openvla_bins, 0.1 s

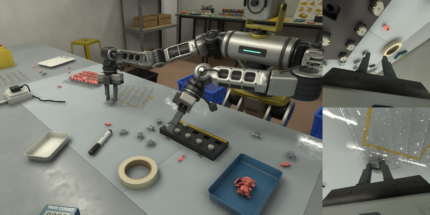R -238 -44 1054, -2 95 32, 98 9 -20, 27. L 33 68 727, -52 85 0, -12 -8 -99, 34. Base. Camera 486, -2 -88 -48

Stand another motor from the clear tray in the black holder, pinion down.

128 128 128 128 128 128 0 118 127 132 152 96 127 79 128 128 128
